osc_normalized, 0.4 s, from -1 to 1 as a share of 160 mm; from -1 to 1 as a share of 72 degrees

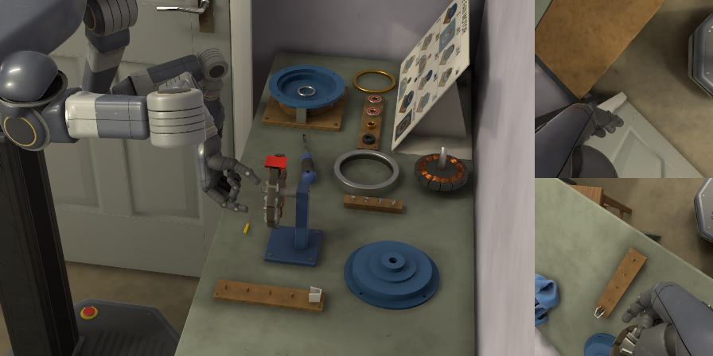R 448 -122 995, 93 -28 -25, -33 -30 -89, 30, tips 15 17 125, 14 80 126, 6 44 74, -10 40 66, -21 39 60. L 188 423 743, -71 19 -68, -69 1 73, 96, tips 15 12 123, 21 -106 124, 4 -106 125, -12 -107 122, -28 -104 102. Base. Camera 718 -1451 2082, -14 78 -61, 99 17 0

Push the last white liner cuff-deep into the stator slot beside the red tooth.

[0.028, -0.191, 0.002, 0.325, 0.101, -0.258, 0.50, 0.000, 0.000, 0.000, 0.000, 0.000, 0.000, 0.000, 0.000, 0.000, 0.000, 0.000, 0.000, 0.000, 0.000, 0.000, 0.002, -0.001, 0.000, 0.000, 0.000, 0.000, -1.00, 0.000, 0.000, 0.000, 0.000, 0.000, 0.000, 0.000, 0.000, 0.000, 0.000, 0.000, 0.000, 0.000, 0.000, 0.000, -0.003, 0.001, 0.000]
